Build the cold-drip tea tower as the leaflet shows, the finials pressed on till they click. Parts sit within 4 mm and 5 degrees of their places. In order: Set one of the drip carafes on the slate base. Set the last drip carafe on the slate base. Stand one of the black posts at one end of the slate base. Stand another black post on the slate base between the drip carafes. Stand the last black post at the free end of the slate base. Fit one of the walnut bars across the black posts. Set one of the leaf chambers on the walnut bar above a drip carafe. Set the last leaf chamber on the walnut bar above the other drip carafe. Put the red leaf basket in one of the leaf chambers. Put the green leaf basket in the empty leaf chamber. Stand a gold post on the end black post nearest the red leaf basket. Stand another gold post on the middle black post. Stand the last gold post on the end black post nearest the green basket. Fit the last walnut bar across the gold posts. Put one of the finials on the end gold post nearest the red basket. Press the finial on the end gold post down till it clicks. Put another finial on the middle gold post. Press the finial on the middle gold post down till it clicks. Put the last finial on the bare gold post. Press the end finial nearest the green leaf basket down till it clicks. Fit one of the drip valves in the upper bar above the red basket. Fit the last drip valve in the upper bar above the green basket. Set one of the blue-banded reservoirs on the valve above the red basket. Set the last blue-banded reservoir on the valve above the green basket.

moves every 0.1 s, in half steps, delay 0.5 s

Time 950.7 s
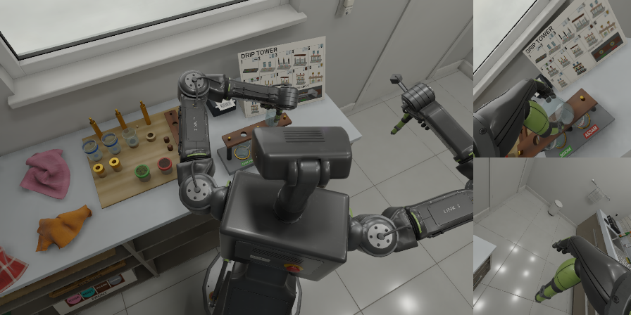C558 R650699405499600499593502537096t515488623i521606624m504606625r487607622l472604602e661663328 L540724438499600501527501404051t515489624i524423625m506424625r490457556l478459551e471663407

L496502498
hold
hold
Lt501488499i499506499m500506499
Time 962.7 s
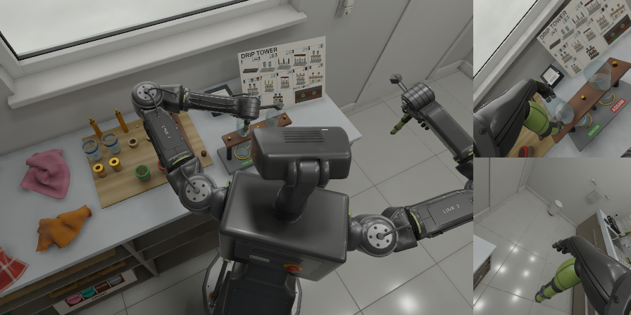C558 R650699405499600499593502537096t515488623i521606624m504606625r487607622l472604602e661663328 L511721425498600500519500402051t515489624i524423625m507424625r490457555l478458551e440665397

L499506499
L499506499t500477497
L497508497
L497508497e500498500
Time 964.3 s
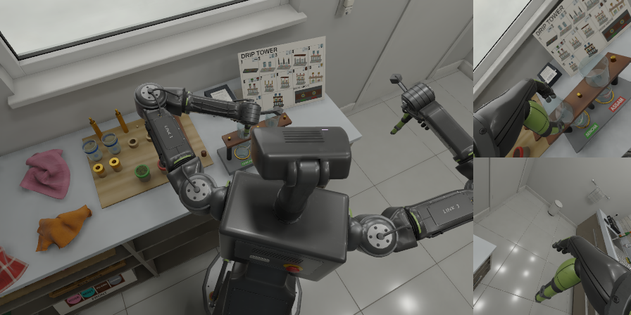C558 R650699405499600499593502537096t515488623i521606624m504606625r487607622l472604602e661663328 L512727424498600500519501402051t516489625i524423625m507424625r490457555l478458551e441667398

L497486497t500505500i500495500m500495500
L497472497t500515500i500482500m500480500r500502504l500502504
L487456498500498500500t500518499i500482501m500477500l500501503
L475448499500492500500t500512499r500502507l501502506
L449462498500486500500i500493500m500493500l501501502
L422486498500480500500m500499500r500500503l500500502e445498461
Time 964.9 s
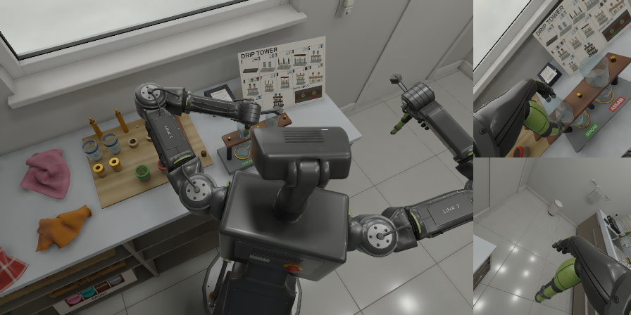C558 R650699405499600499593502537096t515488623i521606624m504606625r487607622l472604602e661663328 L512727425498600500519500402056t516491625i524420625m506421625r490457555l478458551e441667398

L398516496500472500500r500500502l500500502
L384540492500466500500r500500502
L379554487500464500500
L379556481500464500500r500500502l500500502
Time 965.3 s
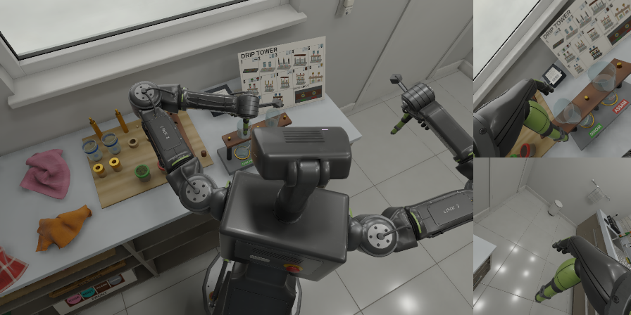C558 R650699405499600499593502537096t515488623i521606624m504606625r487607622l472604602e661663328 L508718425498600500523501403093t516508624i524401626m506399625r490459561l478460555e439664396

L381556474499464501500
L384556468499464501500r500501501
L388556461501462501500
L390556454501462501500
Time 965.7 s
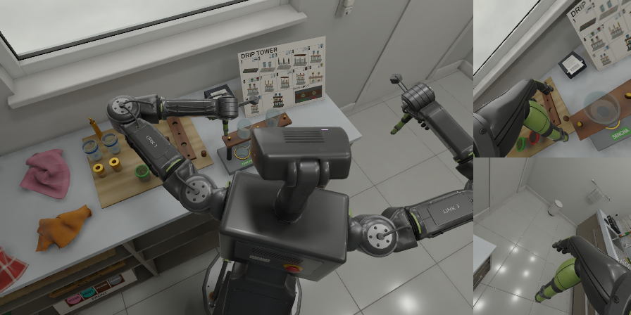C558 R650699405499600499593502537096t515488623i521606624m504606625r487607622l472604602e661663328 L486723424499600500543500410094t516508624i524399626m506399625r490459564l478460558e425667386

L394554450499464501500l501501500
L403552448499466501500
L420544451501470501500
L439532461501478501500e492508444
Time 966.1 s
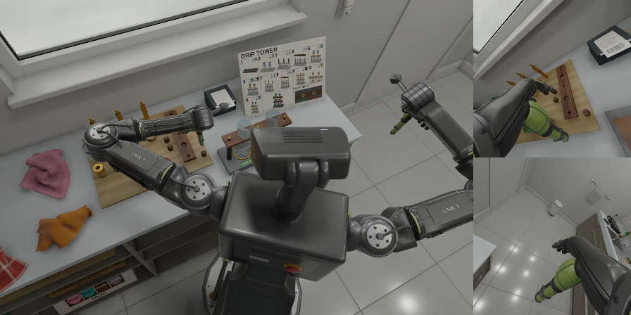C558 R650699405499600499593502537096t515488623i521606624m504606625r487607622l472604602e661663328 L461736418499600499566499425094t516508624i524399626m506399625r490460566l478460559e410676368

L466516477500488500500e496506469
Le499504493
hold
hold
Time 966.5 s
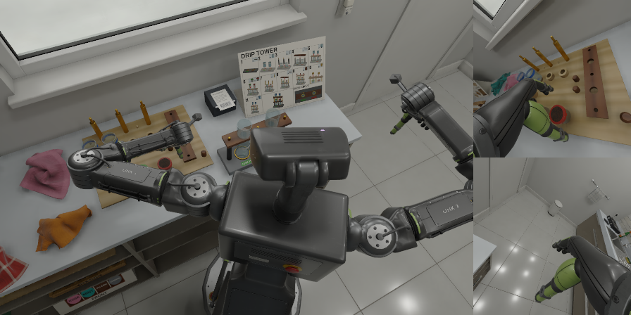C558 R649699405499600499593502537096t515488623i521606624m504606625r487607622l472604602e661663328 L439748408499600498583499444094t516508624i524399626m506399625r490460566l479461559e403680349

hold
L500498497
L500510497501500501500t499493501i500502500m500505500
L500528497503498503500
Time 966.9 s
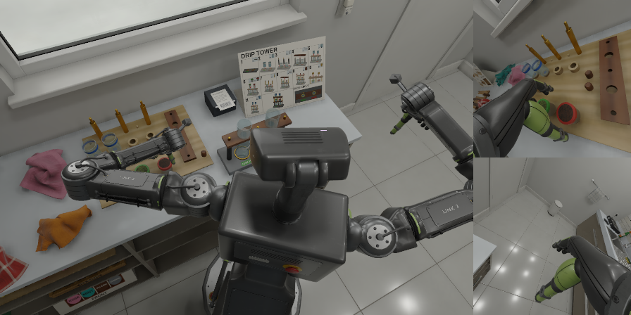C558 R649699405499600499593502537096t515488623i521606624m504606625r487607622l472604602e661663328 L433751404500600499587499451094t516508624i524399626m506399625r490460566l479461559e401681341

L500544497i500502499
L501550499t500496500i500503499m500505500
L499546499i500503500m500505500
L500536497t500497500i500505500m500505500
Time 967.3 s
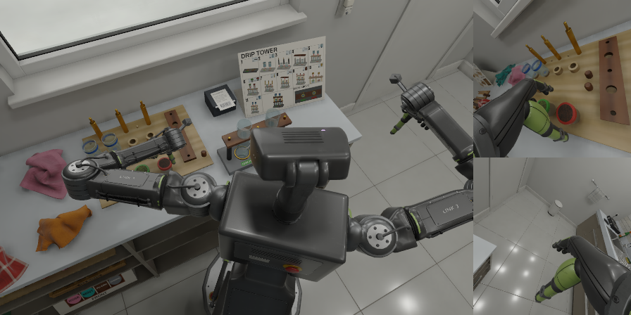C558 R649699405499600499593502537096t515488623i521606624m504606625r487607622l472604602e661663328 L433751404500600499587500451094t516508624i524399626m506399625r490460566l479461559e401681342

L500522497t500497500i500505500m500505500
L500510497t500497500m500505500
L500504497t500497500i500505500m500505500
Lt500497500i500505500m500505500
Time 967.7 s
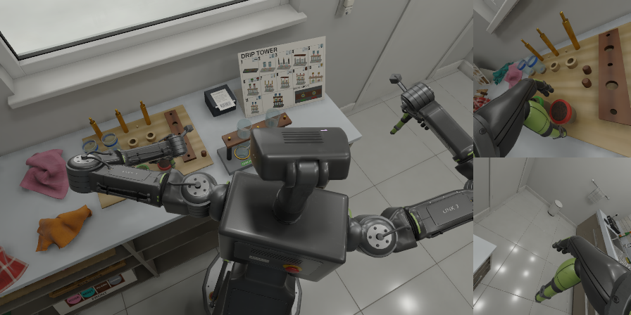C558 R649699405499600499593502537096t515488623i521606624m504606625r487607622l472604602e661663328 L433762404498600499587501452080t515500625i524404625m506407625r490460566l479461559e403681348

Lt500497500i500505500m500505500
Lt500497500i500505500m500505500
Lt500497500i500505500m500505500
Lt500497500i500505500m500505500
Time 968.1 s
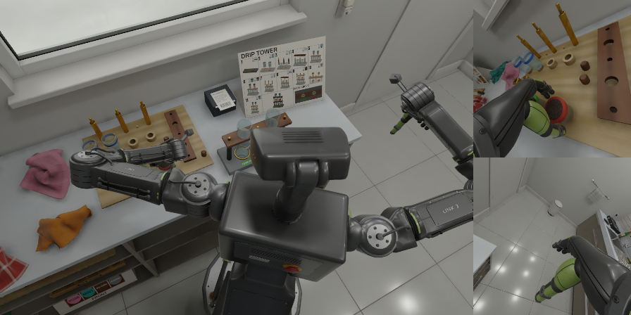C558 R649699405499600499593502537096t515488623i521606624m504606625r487607622l472604602e661663328 L433766404499600500587501451072t515497625i524409625m506412625r490460566l479461559e403681349

Lt500497500i500505500m500505500
Lt500497500i500505500m500505500
Lt500497500i500505500m500505500
Lt500501500i500505500m500500499
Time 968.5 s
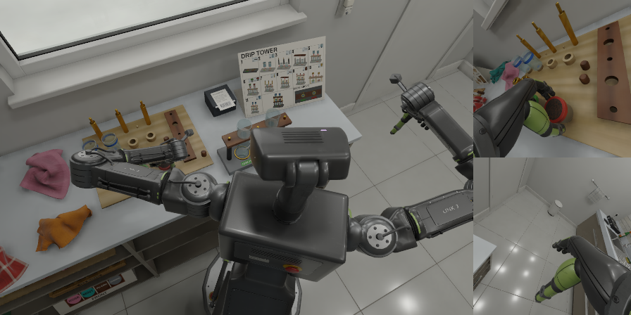C558 R650699405499600499593502537096t515488623i521606624m504606625r487607622l472604602e661663328 L433766404499600500587501451062t515494625i524415625m506418625r490460566l479461559e403681350

Li500502500m500499500
Lt500492500i500503500m500504499
Lt501482498i499506499m500509498r500500497l500500498
Lt502476497i499509498m500512497l501500497
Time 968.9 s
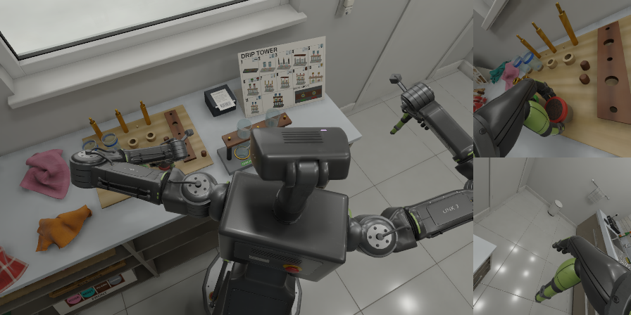C558 R649699405499600499593502537096t515488623i521606624m504606625r487607622l472604602e661663328 L433766404499600500587501451054t515491625i524421625m506423626r490460566l479461559e403681350

Li499510498r500500497
Lt501477497i499513498m500513497r500500497l501499497
Lr500500497
Lr500500497l500500498
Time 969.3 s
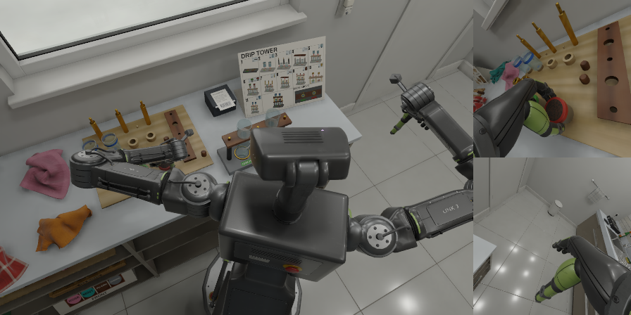C558 R649699405499600499593502537096t515488623i521606624m504606625r487607622l472604602e661663328 L433766404499600500587501451052t515490625i524423626m506424625r490460565l479461559e403681350

L501498499i498512498r500500497l500500498
hold
L501498499
Lr500499498l500499498
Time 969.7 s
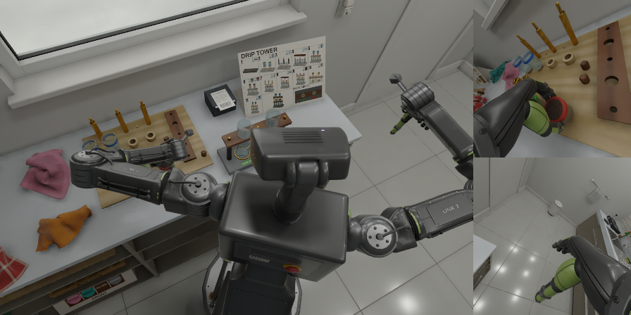C558 R649699405499600499593502537096t515488623i521606624m504606625r487607622l472604602e661663328 L433766404499600500587501451051t515489625i524423625m506425625r490460562l479461556e403681350

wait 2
L503486500r499499499l500499499
L508472503501502499500
L521452511501506499500
L536436518500510500500i499511498r500498499l500499500
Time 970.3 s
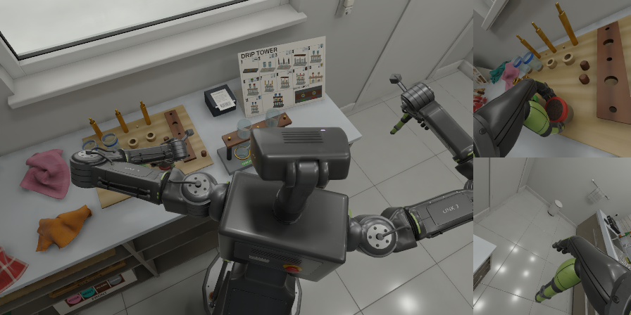C558 R649699405499600499593502537096t515488623i521606624m504606625r487607622l472604602e661663328 L433766404499600500587501451051t515490625i524424625m506425625r491460558l479460552e403681350

L555426531500514500500
L572422540500518500500
L583422543500522500500
L587424542501522501500
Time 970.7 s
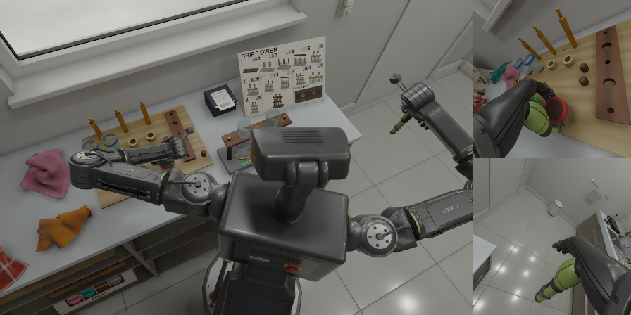C558 R649699405499600499593502537096t515488623i521606624m504606625r487607622l472604602e661663328 L434762405499600500587501451051t515490625i524424625m506425625r490459556l478459551e403681349

L588424539501522501500
L589422538500522500500
L588422536500522500500e551462576
L591422533500522500500e552458571
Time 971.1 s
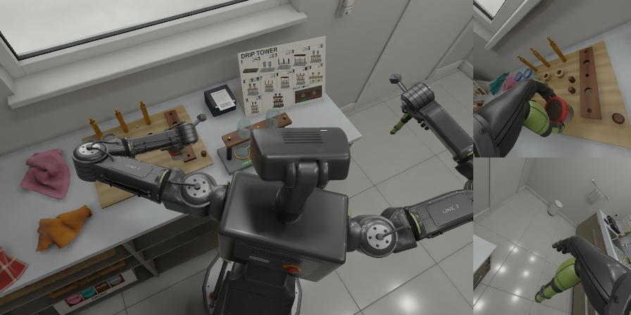C558 R649699405499600499593501537096t515488623i521606624m504606625r487607622l472604602e661663328 L449744414499600500579501439051t515490625i524424625m506425625r490457556l478458551e406679359

L591424531500522500500e558456566
L592426529500522500500
L595428527501522499500
L597434525501524499500
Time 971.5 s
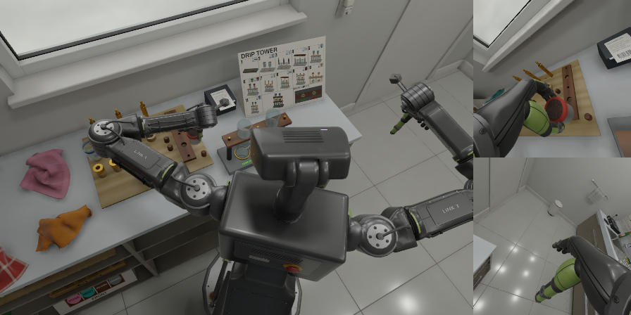C558 R650699405499600499593502537096t515488623i521606624m504606625r487607622l472604602e661663328 L466730421498600501570502429051t515490625i524424625m507425625r490457556l478458551e412676372

L601446524500524500500
L607462521500524500500e583468546
L612482519501526499500e585476542
L615494519501526499500e589484538
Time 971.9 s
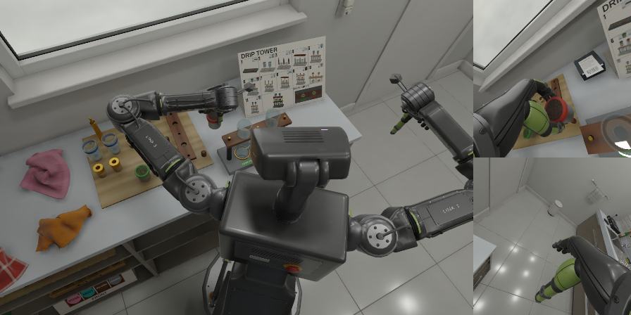C558 R650699405499600499593502537096t515488623i521606624m504606625r487607622l472604602e661663328 L489713429497600501556503417051t515490625i524424625m507425625r490457556l478458551e429665389

L614500515501526499500
L609502512501524499500
L592502508501520499500
L571500506501516499500
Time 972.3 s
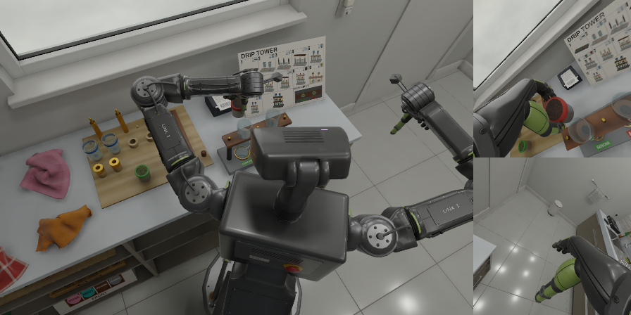C558 R650699405499600499593502537096t515488623i521606624m504606625r487607622l472604602e661663328 L509705434497600502542503409051t515490625i524424625m507425625r490457556l478458551e442659397

L537498502
hold
hold
hold
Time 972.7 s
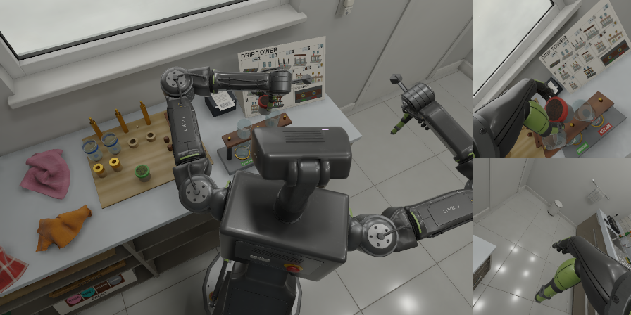C558 R650699405499600499593502537096t515488623i521606624m504606625r487607622l472604602e661663328 L533705437497600502524503403051t515490625i524424625m507425625r490457556l478458551e461657404

hold
L499500499
hold
L496500498
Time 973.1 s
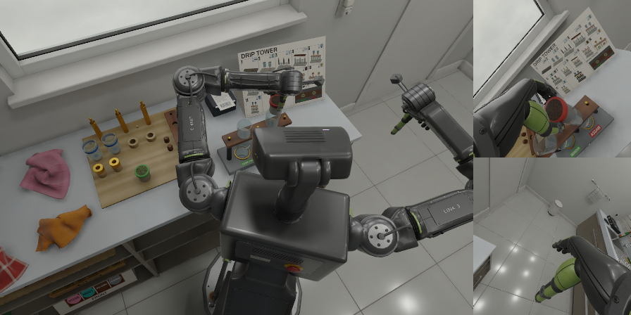C558 R650699405499600499593502537096t515488623i521606624m504606625r487607622l472604602e661663328 L541705438497600503519503402051t515490625i524424625m506425625r490457556l478458551e469657406

hold
hold
hold
hold
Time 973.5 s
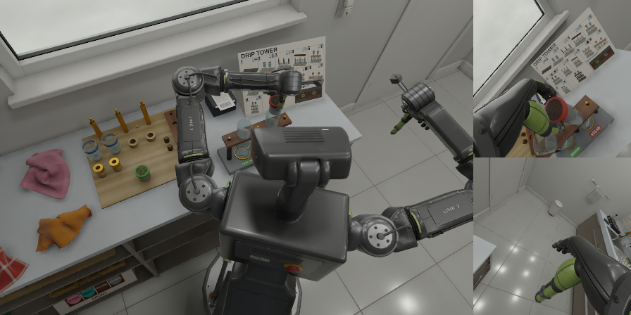C558 R650699405499600499593502537096t515488623i521606624m504606625r487607622l472604602e661663328 L541705438498600503519503402051t515490625i524424625m507425625r490457556l478458551e469658406

L497506503496500501500
L496516504494500503500
L496518504496500501500
L496514501
L496506501499500501500
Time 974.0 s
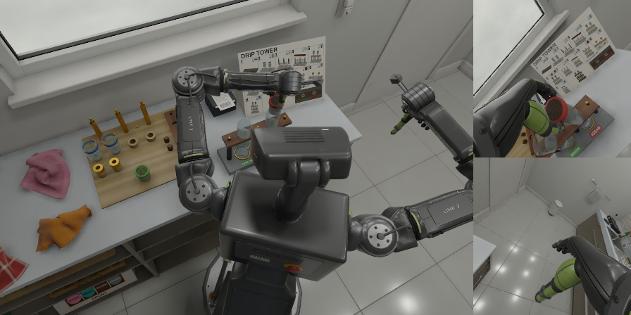C558 R650699405499600499593502537096t515488623i521606624m504606625r487607622l472604602e661663328 L540706438498600503519503402051t515490625i524424625m506425625r490457556l478458551e469658406

L496500498
hold
hold
hold
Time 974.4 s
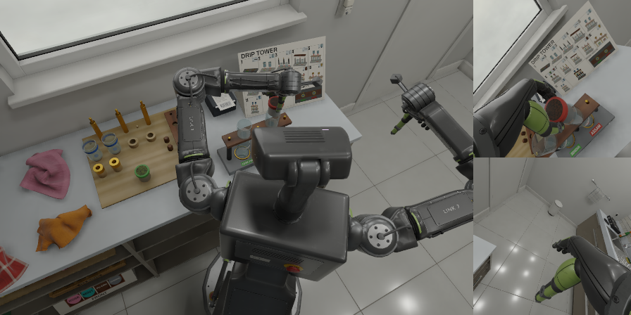C558 R650699405499600499593502537096t515488623i521606624m504606625r487607622l472604602e661663328 L540709438496600500519501402051t515490625i524424625m507425625r490457556l478458551e469659406

hold
hold
L496496498
hold
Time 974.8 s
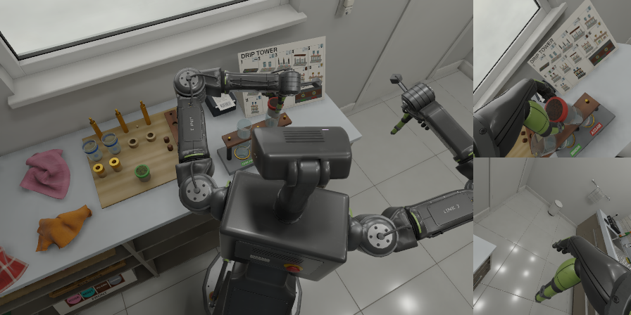C558 R650699405499600499593502537096t515488623i521606624m504606625r487607622l472604602e661663328 L540710439496600499519500402051t515490625i524424625m506425625r490457556l478458551e469660406

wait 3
L500500497
L500504497
L499506499
L496506498
L496506498e500498500
L497506497
L499506499
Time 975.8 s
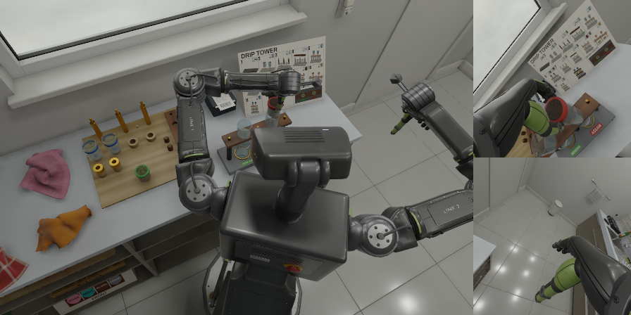C558 R650699405499600499593502537096t515488623i521606624m504606625r487607622l472604602e661663328 L540709439496600499519500402051t515490625i524424625m507425625r490457556l478458551e469660406

L499510499
L499510499
L497510497
L496508498
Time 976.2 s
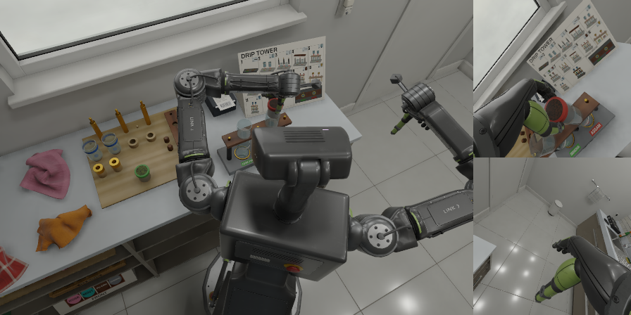C558 R650699405499600499593502537096t515488623i521606624m504606625r487607622l472604602e661663328 L540711439496600499519500402051t515490625i524424625m507425625r490457556l478458551e469660407

L496508498
L496510498
L499510499
L499510499
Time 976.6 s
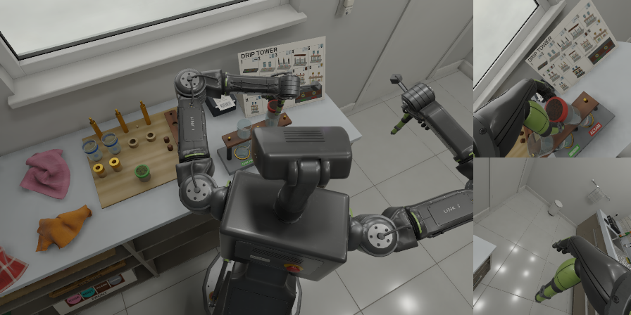C558 R650699405499600499593502537096t515488623i521606624m504606625r487607622l472604602e661663328 L540714439496600499519500402051t515490625i524424625m507425625r490457556l478458551e469661407

L497508497
L496508498
L496510498
L497510500
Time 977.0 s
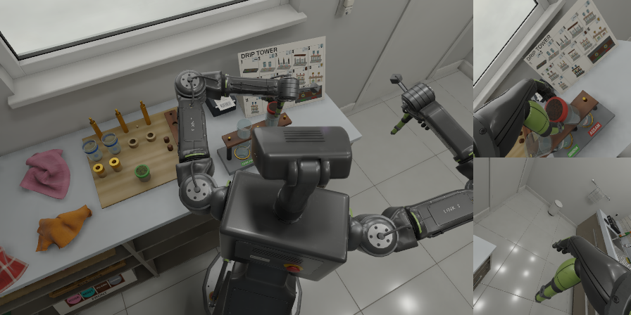C558 R650699405499600499593502537096t515488623i521606624m504606625r487607622l472604602e661663328 L540716439496600499519500402051t515490625i524424625m507425625r490457556l478458551e469662407

L499510499
L499510499
L497508497
L497506497
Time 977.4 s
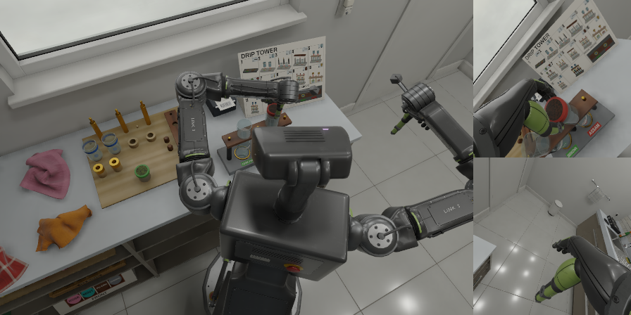C558 R650699405499600499593502537096t515488623i521606624m504606625r487607622l472604602e661663328 L540718439496600499519500402051t515490625i524424625m507425625r490457556l478458551e469664407

L496504498
L497504500
hold
hold
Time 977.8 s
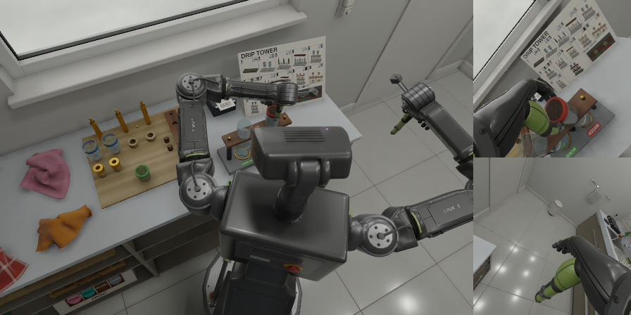C558 R650699405499600499593502537096t515488623i521606624m504606625r487607622l472604602e661663328 L540721439496600499519500402051t515490625i524424625m506425625r490457556l478458551e470665408

L497500497t501482498i499508499m500509497
L497498497t500494500i500503500m500503500
Lt500501500i500499500m500499500
L499494499t500503500i500497500m500497500
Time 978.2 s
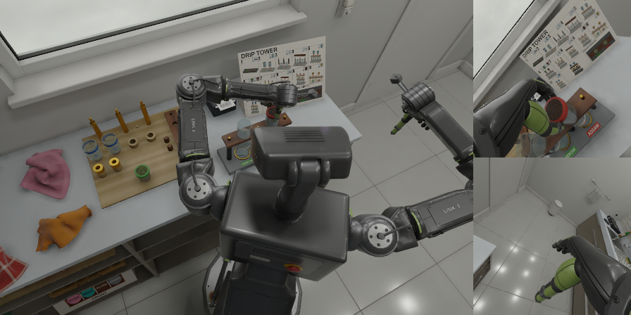C558 R650699405499600499593502537096t515488623i521606624m504606625r487607622l472604602e661663328 L540722439496600499519500402050t515490625i524424625m506425625r490457556l478458551e469666408

L497484497t500505500i500495500m500495500
L496472498t500515499i499481499m500479499r500500503l501502503
L486456497501498499500t500518499i499481501m500476500r500501504l500501503e492476494
L473444495500496500500t500512499r500502507l500501504e481470491
L448450491500490500500t500503500i500492500m500492500r500501504l500501502e464474487
L426470487500484500500r500500504l501502504e444484484
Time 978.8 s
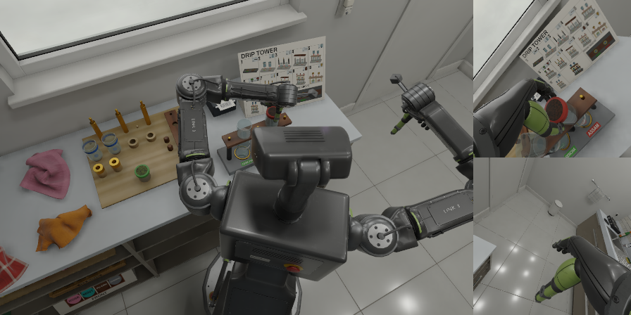C558 R650699405499600499593502537096t515488623i521606624m504606625r487607622l472604602e661663328 L540722439496600499519500402055t515492625i524422625m507423626r490457556l478458551e469666408

L399498485500478500500r500500502
L383518480500476500500r500500502l501501503
L375530476500474500500r500500502l500500502
L375532474500472500500r500500502
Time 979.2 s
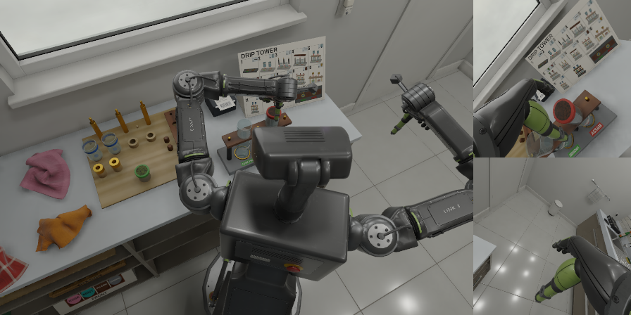C558 R650699405499600499593502537096t515488623i521606624m504606625r487607622l472604602e661663328 L536712438496600499521500402094t515509624i524401626m507399626r490459561l478459555e464660406

L377534469499472501500r500501501e411520451
L380536467499474501500r500501501
L382536467500474500500
L383540464500472500500
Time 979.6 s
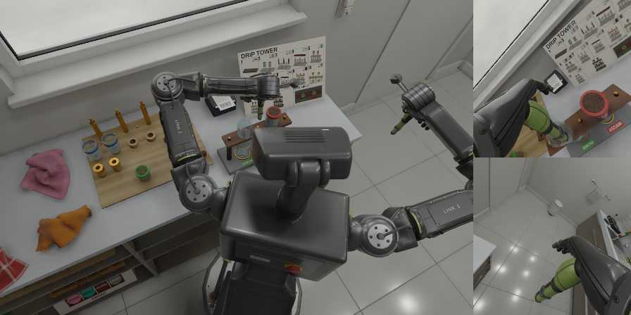C558 R650699405499600499593502537096t515488623i521606624m504606625r487607622l472604602e661663328 L518712435497600499535501406095t515508624i524398626m507398626r490459564l479461558e451661402

L383542461499474501500
L386542459499474501500
L387542457501472501500
L387542454501472501500
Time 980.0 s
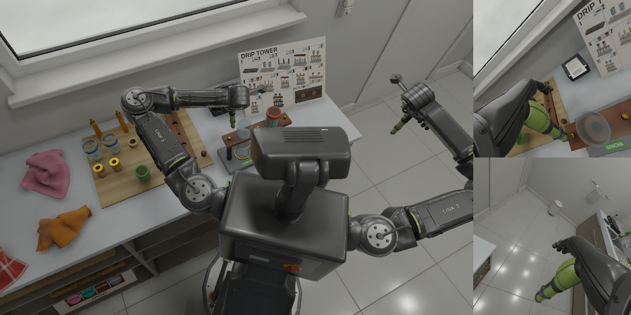C558 R650699405499600499593502537096t515488623i521606624m504606625r487607622l472604602e661663328 L491720430497600499553500415095t515508624i524398626m507398626r490460566l479461559e431667391

L389542453500474500500
L390542449500474500500
L390542446501472501500
L393540446501472501500e484516397
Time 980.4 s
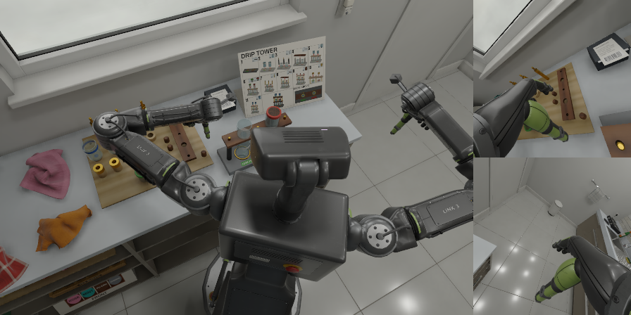C558 R650699405499600499593502537096t515488623i521606624m504606625r487607622l472604602e661663328 L466729422498600498569500427095t515508624i524398626m507398626r490460566l479461559e414674374

L398540445499474501500e490518401
L403538445500476500500e497510408
L418532453501478501500e501502431
L437526461501482501500
